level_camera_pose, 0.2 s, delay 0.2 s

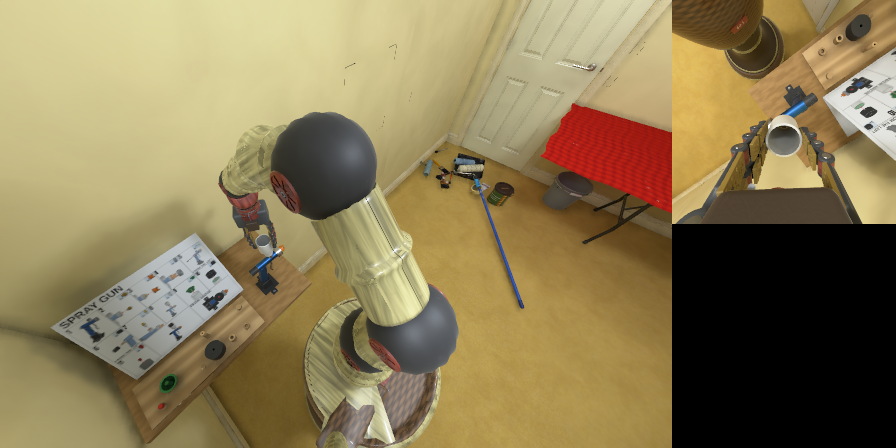R -244 692 440, 0 100 0, -97 0 -25, 50. Base. Camera 955, 0 80 60, 100 0 0
R439673360500600500403500475050 B500500500

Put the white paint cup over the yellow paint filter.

R439675360500600500403500475040
